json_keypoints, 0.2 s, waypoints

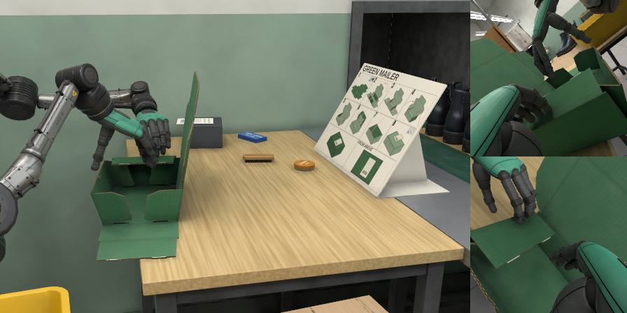R 404 -58 861, -7 14 -99, 98 20 -5, 96, tips 15 -12 123, 21 106 124, 4 106 125, -12 107 122, -28 104 102. L 497 94 823, -1 -49 -87, 5 87 -49, 68, tips 15 -5 124, 21 -88 125, 4 -89 125, -12 -88 122, -27 -89 109. Base. Camera 231 -1189 1211, 34 89 -29, 93 -36 0
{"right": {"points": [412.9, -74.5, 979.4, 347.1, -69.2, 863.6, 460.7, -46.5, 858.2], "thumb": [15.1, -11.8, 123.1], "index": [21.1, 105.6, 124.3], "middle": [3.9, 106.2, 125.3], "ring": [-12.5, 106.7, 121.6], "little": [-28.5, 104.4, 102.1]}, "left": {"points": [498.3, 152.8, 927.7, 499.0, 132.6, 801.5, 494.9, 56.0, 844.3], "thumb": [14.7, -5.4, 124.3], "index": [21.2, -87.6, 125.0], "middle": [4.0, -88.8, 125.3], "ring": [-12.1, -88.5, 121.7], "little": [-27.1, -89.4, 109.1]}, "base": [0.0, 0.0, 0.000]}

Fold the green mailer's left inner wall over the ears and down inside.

{"right": {"points": [387.4, -40.0, 970.3, 330.2, -35.1, 850.0, 446.2, -33.8, 850.8], "thumb": [14.6, -11.5, 123.0], "ring": [-12.5, 107.5, 121.1], "little": [-28.5, 104.8, 102.6]}, "left": {"points": [499.8, 152.2, 921.5, 499.3, 128.3, 798.4, 496.5, 63.6, 832.7], "thumb": [15.1, -5.5, 124.3], "index": [21.8, -87.2, 125.8], "middle": [3.8, -78.9, 125.6], "ring": [-12.1, -88.3, 121.7], "little": [-27.5, -91.8, 108.4]}}
